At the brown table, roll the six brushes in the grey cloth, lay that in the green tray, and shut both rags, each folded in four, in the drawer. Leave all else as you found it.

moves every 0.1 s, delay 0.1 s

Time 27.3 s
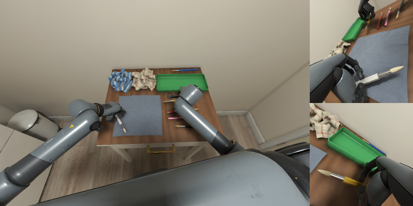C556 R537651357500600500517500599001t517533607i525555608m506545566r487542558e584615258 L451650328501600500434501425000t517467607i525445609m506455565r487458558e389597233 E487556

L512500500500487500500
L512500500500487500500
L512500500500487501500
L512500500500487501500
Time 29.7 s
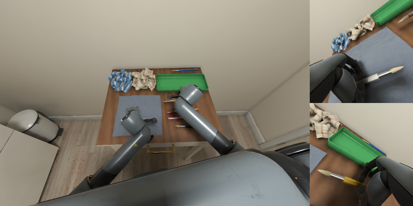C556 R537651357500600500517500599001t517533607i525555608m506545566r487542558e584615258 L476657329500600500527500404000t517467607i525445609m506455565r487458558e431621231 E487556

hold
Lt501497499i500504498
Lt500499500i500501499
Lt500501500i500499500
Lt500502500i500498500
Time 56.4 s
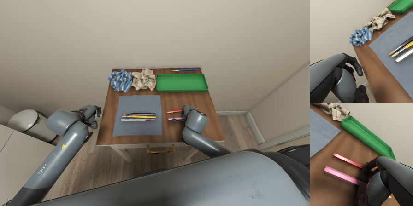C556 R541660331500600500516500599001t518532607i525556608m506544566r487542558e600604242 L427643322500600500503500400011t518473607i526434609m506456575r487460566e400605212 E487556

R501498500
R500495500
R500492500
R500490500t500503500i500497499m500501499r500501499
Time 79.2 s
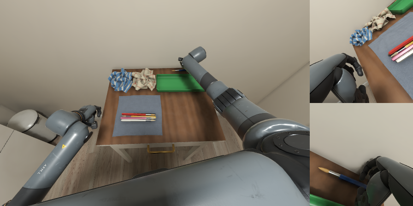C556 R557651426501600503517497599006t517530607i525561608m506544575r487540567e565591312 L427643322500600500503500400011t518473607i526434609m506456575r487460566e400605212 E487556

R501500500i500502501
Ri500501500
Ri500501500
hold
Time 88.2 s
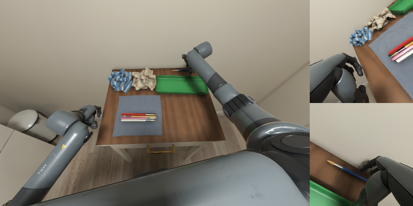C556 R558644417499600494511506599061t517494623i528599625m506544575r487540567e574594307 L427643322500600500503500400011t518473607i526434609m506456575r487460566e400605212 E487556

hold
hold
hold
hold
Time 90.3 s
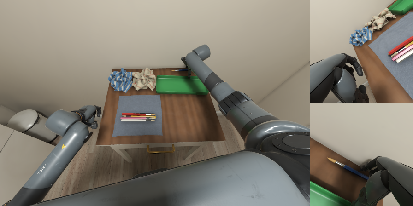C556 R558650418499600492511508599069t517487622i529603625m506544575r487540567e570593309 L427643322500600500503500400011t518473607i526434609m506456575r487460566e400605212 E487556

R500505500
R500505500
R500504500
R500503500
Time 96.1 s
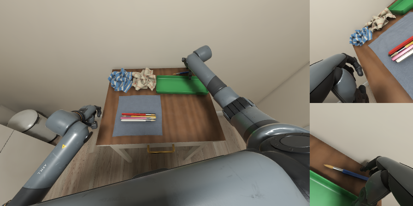C556 R558647414499600492511508599069t517487622i529601625m506544575r487540567e575596305 L427643322500600500503500400011t518473607i526434609m506456575r487460566e400605212 E487556

R500493500
R500496500t500506502i500499500
Rt500512502i499494500
R500500501501500500500t500514502i499491500
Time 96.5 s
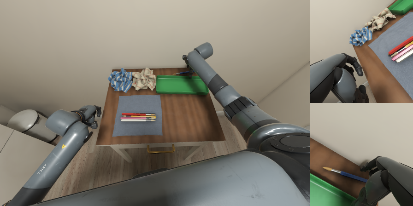C556 R558644414499600492511508599067t517488622i528600625m506544575r487540567e575595305 L427643322500600500503500400011t518473607i526434609m506456575r487460566e400605212 E487556

R500501502i499492499
R499501503501500500500i499492493
R499501503i499490488
R500501502501501500500t500501496i499489485
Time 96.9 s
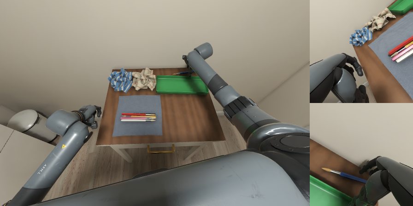C556 R558644415499600493511507599046t517503625i527588624m506544575r487540567e575595306 L427643322500600500503500400011t518473607i526434609m506456575r487460566e400605212 E487556

R500501503t500506491i499490490
R500501503501501500500t500510485i499490495
R500501503t500510486i499490499
R500501503t500510492i499495500
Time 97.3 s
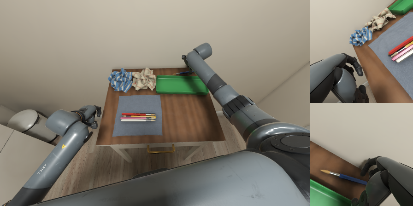C556 R558645416499600494512506599034t517508619i527575609m506544575r487540567e574595306 L427643322500600500503500400011t518473607i526434609m506456575r487460566e400605212 E487556

R500501503501501499500t500510497i499495500
R500501503t500511499
R500501503501500500500t500500499m500500499r500500499
R499500503502500500500t500497500m500501500
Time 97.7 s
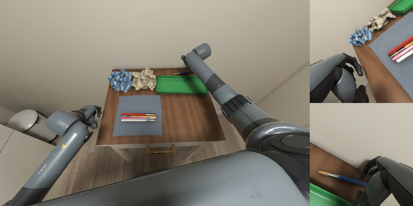C556 R558646418500600496514504599015t517523608i526566609m506544575r487540567e573594307 L427643322500600500503500400011t518473607i526434609m506456575r487460566e400605212 E487556

R499501503t500501500m500501500
R499501503501501500500t500503500m500500501
R500501503t500504500
R500501503501501500500t500501500i500499500m500499500
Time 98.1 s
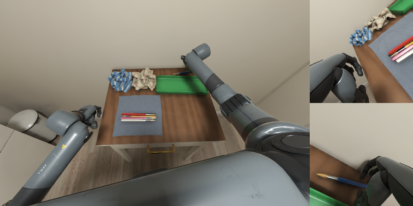C556 R558646419499600498514502599014t517524608i526565609m506544575r487540566e572594308 L427643322500600500503500400011t518473607i526434609m506456575r487460566e400605212 E487556

R500501503t501503499i500497499m500500497r500500498
R499501503t500501500i500499500m500500499r500500501
R500501503501500500500t500502500i500501500r500500501
R500501503501501500500i500502501m500500501
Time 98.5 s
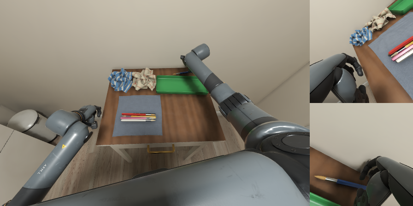C556 R558646421499600499515502599010t518527607i525563608m506544574r487540565e571593309 L427643322500600500503500400011t518473607i526434609m506456575r487460566e400605212 E487556

R500500502501501500500
R500500502
hold
hold
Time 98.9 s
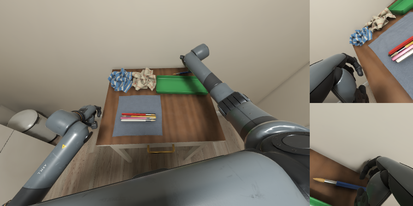C556 R558647422499600500516500599010t518528607i526565609m506544575r487540567e570593309 L427643322500600500503500400011t518473607i526434609m506456575r487460566e400605212 E487556

R500500500
hold
R500500500501500499500
hold
R500500500500500500500
hold
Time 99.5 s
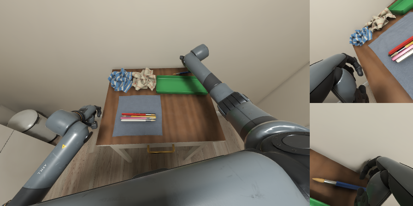C556 R558647422500600501516499599010t518528607i526565609m506544575r487540567e570593309 L427643322500600500503500400011t518473607i526434609m506456575r487460566e400605212 E487556

R500500500
R500502500500499500500
R500504501500498500500
R499506502500496500500
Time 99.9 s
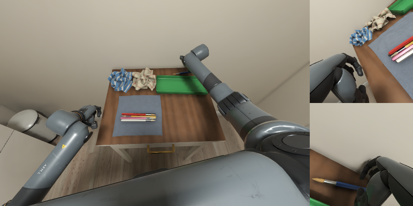C556 R558647422500600500515500599010t518528607i526565609m506544575r487540567e570593309 L427643322500600500503500400011t518473607i526434609m506456575r487460566e400605212 E487556

R499508502500495500500
R499510502500494500500
R498510503500494501500
R498510503500494500500
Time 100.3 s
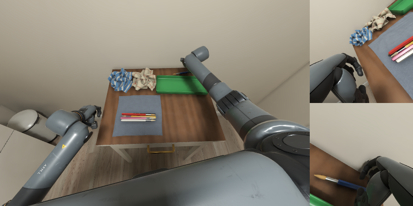C556 R557650423500600500509500600010t518528607i526565609m506544575r487540567e568592310 L427643322500600500503500400011t518473607i526434609m506456575r487460566e400605212 E487556

R499511502500494500500
R499510501500496500500
R500510500500498500500
R501509500
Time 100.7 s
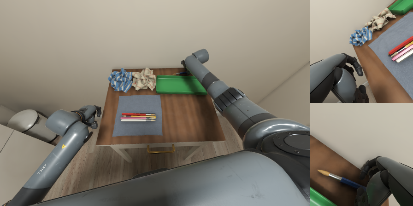C556 R557655424500600500500500600010t518528607i526565609m506544575r487540567e566591312 L427643322500600500503500400011t518473607i526434609m506456575r487460566e400605212 E487556

R500507500
R499504500
R500503500
hold
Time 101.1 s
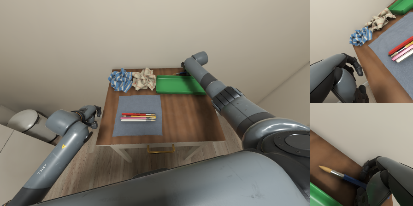C556 R557658424500600500500500600010t518528607i526565609m506544575r487540567e564590313 L427643322500600500503500400011t518473607i526434609m506456575r487460566e400605212 E487556

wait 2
R500501499
R500502499
hold
R500502500
hold
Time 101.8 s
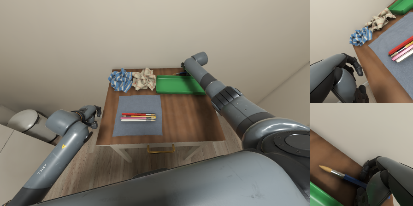C556 R557659424500600500500500600010t518528607i526565609m506544575r487540567e564590313 L427643322500600500503500400011t518473607i526434609m506456575r487460566e400605212 E487556

Rt500502500i500498500
Rt500505500i500495500
hold
Ri500496500
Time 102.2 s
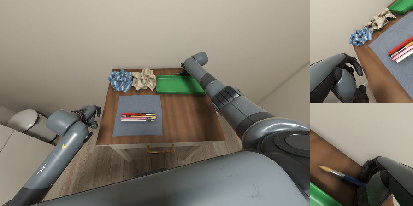C556 R557659424500600500500500600007t518530607i525563608m506544575r487540567e564590313 L427643322500600500503500400011t518473607i526434609m506456575r487460566e400605212 E487556

Ri500496500
Ri500496500
Rt500498500i500499500
Rt500501499i500499499m500500498r500500498
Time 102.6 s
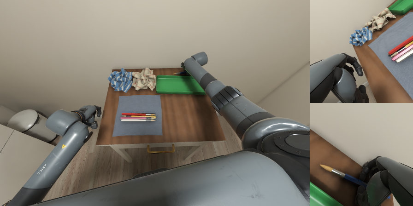C556 R557659424500600500499500600002t518533607i525559609m506544575r487540567e564590313 L427643322500600500503500400011t518473607i526434609m506456575r487460566e400605212 E487556

Ri500499499m500500497r500500497
Rt501504499i500497499m500500497r500500497
Rm500500497r500500497
Rt500503499m500500497r500500497
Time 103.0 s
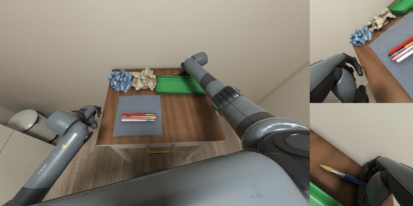C556 R557659424500600500500500600002t518533607i525558608m506544572r487540564e564590313 L427643322500600500503500400011t518473607i526434609m506456575r487460566e400605212 E487556

R500502500i500497499m500500497r500500497
Rm500500497r500500497
Rm500500497r500501498
hold
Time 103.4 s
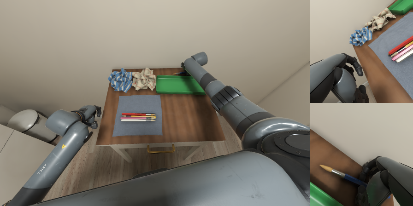C556 R557659424500600500500500600001t517533607i525558608m506544568r487540561e563590313 L427643322500600500503500400011t518473607i526434609m506456575r487460566e400605212 E487556

hold
R500500499m500501499r500501499
R500498499
R501495500
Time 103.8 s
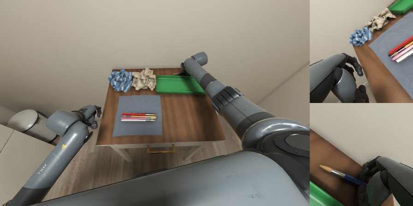C556 R557659424500600500500500600001t517533607i525558608m506545566r487542559e564590313 L427643322500600500503500400011t518473607i526434609m506456575r487460566e400605212 E487556

R501491501
R500490500t501503500
R499490500i500497499
R500490500
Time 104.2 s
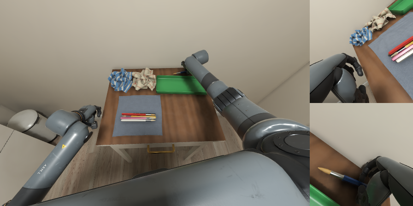C556 R557656424500600500499500600000t517534607i525557608m506545565r487542558e566591312 L427643322500600500503500400011t518473607i526434609m506456575r487460566e400605212 E487556

R501490501
R501492500t501503499i500496499
R499493500
R500496500
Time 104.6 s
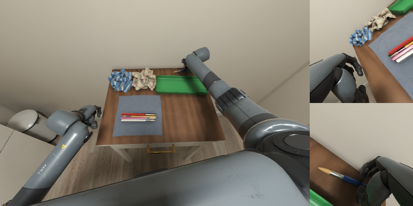C556 R557652424500600500500500600000t517534607i525556609m506545565r487542558e567591312 L427643322500600500503500400011t518473607i526434609m506456575r487460566e400605212 E487556

R500497500
R500498500
hold
hold
R499496498
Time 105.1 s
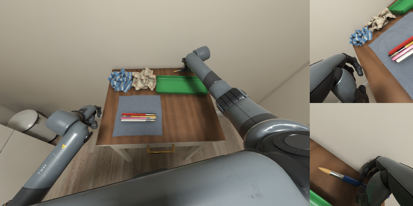C556 R557651424500600500500500600000t517534607i525556609m506545565r487542558e568591311 L427643322500600500503500400011t518473607i526434609m506456575r487460566e400605212 E487556

R498492495500501500500
R498488492500502500500
R497486487500503500500
R494488480500503500500
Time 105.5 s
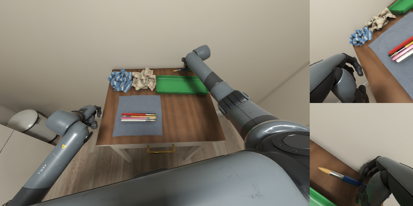C556 R556648422500600500501500600000t517534607i525556609m506545565r487542558e571593309 L427643322500600500503500400011t518473607i526434609m506456575r487460566e400605212 E487556

R491492473500502500500
R490496468500502500500
R490498466499502500500
R489499465499502500500
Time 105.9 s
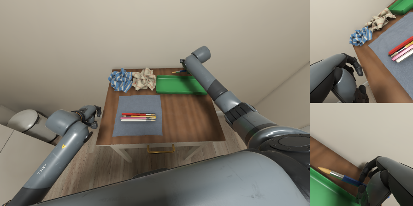C556 R553644411500600501505499600000t517534607i525556609m506545565r487542558e577600300 L427643322500600500503500400011t518473607i526434609m506456575r487460566e400605212 E487556

R489499466500502500500
R489500465500502500500
R488499465499502500500e509510477
R488499465499502500500
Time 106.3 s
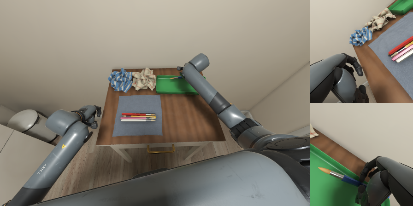C556 R548644396500600501508499600000t517534607i525556609m506545565r487542558e581606288 L427643322500600500503500400011t518473607i526434609m506456575r487460566e400605212 E487556

R489500466499502500500
R488500465499502500500
R488499466499502500500
R487500467499502500500
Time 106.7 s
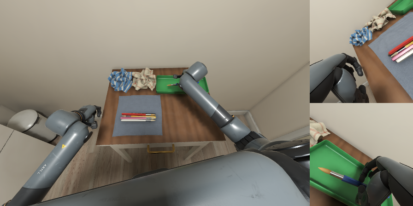C556 R543643380500600500511500599000t517534607i525556609m506545565r487542558e584610278 L427643322500600500503500400011t518473607i526434609m506456575r487460566e400605212 E487556

R486500467500502500500
R484500470500502500500
R481500472499502500500
R477501474
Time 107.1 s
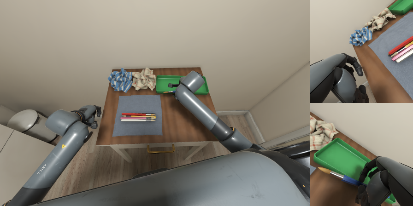C556 R536643366499600501514499599000t517534607i525556609m506545565r487542558e584613268 L427643322500600500503500400011t518473607i526434609m506456575r487460566e400605212 E487556

R474501477
R472501480e491504496
R470501481500501500500t500504499i500496497e488504499
R468502483
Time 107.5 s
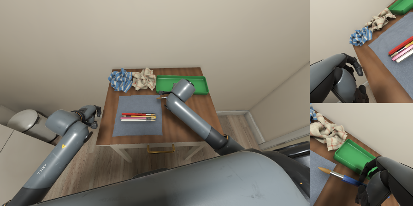C556 R525643355500600500515500599000t517534607i525556609m506545565r487542558e580616264 L427643322500600500503500400011t518473607i526434609m506456575r487460566e400605212 E487556

R467502484
R467501484
R467501483
R467501483
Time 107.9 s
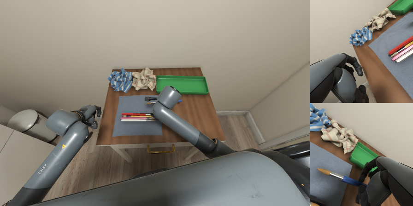C556 R511644348500600500516500599000t517534608i525556609m506545565r487542558e572618264 L427644322500600500503500400011t518473607i526434609m506456575r487460566e400605212 E487556

R467502483
R467502484499501500500e481503504
R467501484
R468501484e482501506
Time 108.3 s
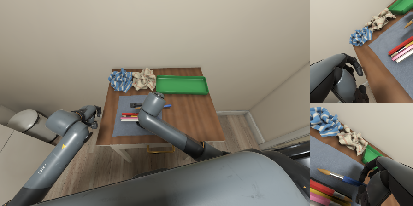C556 R497644340500600500517500599000t517534608i525556609m506545565r487542558e564620265 L427643322500600500503500400011t518473607i526434609m506456575r487460566e400605212 E487556

R468502484e487499512
R473506488e489499511
R479511493e489500505
R485513496
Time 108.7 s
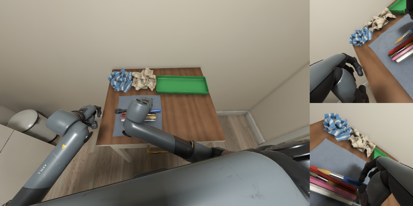C556 R484646334500600500517500598000t517534608i525556609m506545565r487542558e557620269 L427643322500600500503500400011t518473607i526434609m506456575r487460566e400605212 E487556

R489512497
R493509499
R496506500
R498503500
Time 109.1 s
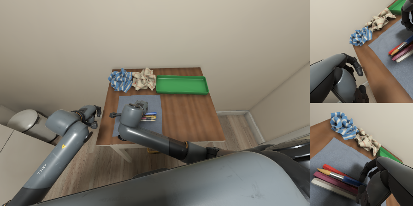C556 R478651333500600499517501598000t517534608i525556609m506545565r487542558e554620269 L427643322500600500503500400011t518473607i526434609m506456575r487460566e400605212 E487556

hold
hold
hold
R501500500501501500500t501502500i500498499
Rt500501500i500499500
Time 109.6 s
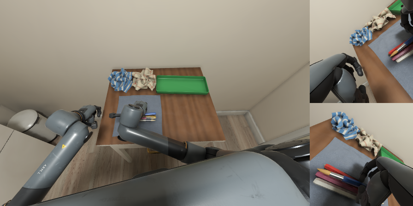C556 R478652333500600499517501598000t517534608i525556609m506545565r487542558e553620269 L427643322500600500503500400011t518473607i526434609m506456575r487460566e400605212 E487556

R500500500500500500500t500499500i500501500
Rt500498500i500502500
Rt500497500i500503500
Rt500496500i500505500m500500501r500500501
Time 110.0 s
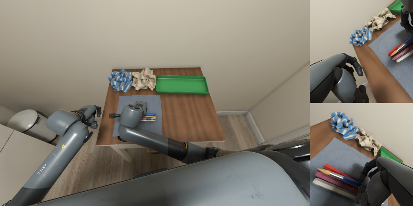C556 R478652333500600500518500598001t517533608i525557609m506545565r487542558e553620269 L427643322500600500503500400011t518473607i526434609m506456575r487460566e400605212 E487556

Rt500496500i500506500m500499505r500499504
Rm500499507r500498506
Rm500499506r500499505
Ri500501500m500500504r500500504
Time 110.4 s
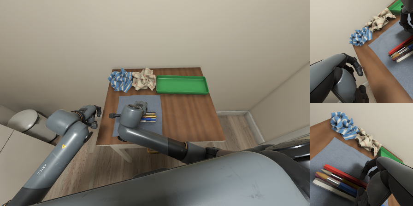C556 R478652333500600500518500598008t517529608i525563609m506544570r487541562e553620269 L427643322500600500503500400011t518473607i526434609m506456575r487460566e400605212 E487556

Rm500500503
Rr500500502
hold
hold
R500495500
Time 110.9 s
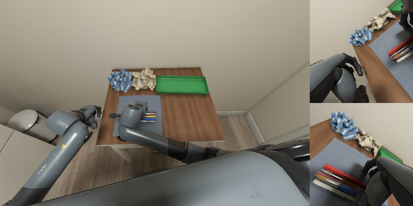C556 R478652333500600500518500598009t517528608i526564609m506544575r487541567e553620269 L427643322500600500503500400011t518473607i526434609m506456575r487460566e400605212 E487556

R500489499
R501483499
R504481498
R510485493500497500500
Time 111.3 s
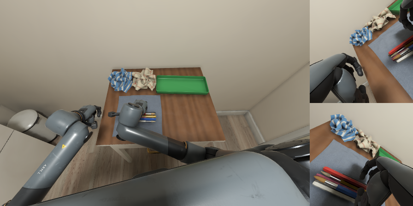C556 R478648332499600500518500598009t517528608i526564609m506544575r487541567e553620269 L427643322500600500503500400011t518473607i526434609m506456575r487460566e400605212 E487556

R517492488500494499500 L501500500
R521497485500493499500e528500491 L504500499
R523500484500493500500 L508499497
R524501483500493500500 L513500495500501500500
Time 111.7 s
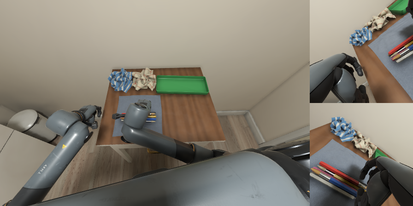C556 R484643328500600500511500599009t517528608i526564609m506544575r487541567e560620267 L428643322500600500503500400011t518473607i526434609m506456575r487460566e401606212 E487556

R524501483500493500500 L518500494500502500500
R523501483500493500500 L521500493
R523501484500493500500 L521500493500501500500
R520501486500494499500 L521500493500502500500
